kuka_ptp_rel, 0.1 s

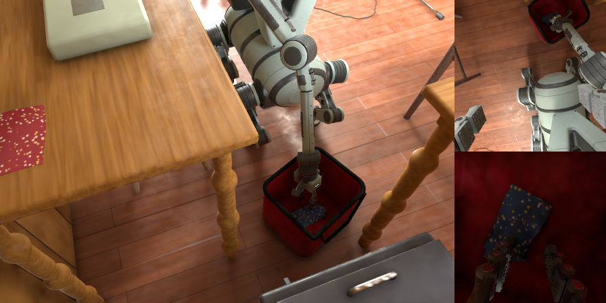R joints 61 -23 146 43 57 19 52, 559 -83 59, 15 4 -99, -92 -36 -15, 40. L joints 128 38 -86 107 -53 106 -105, 403 107 807, 0 0 -100, 0 -100 0, 116. Torso joints 12. Camera 1061 -516 1276, -55 16 -82, 33 94 -4

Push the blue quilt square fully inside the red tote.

R: PTP_REL {A1 -1.00, A2 -0.05, A3 -1.80, A4 -1.38, A5 -0.01, A6 0.66, A7 3.19}
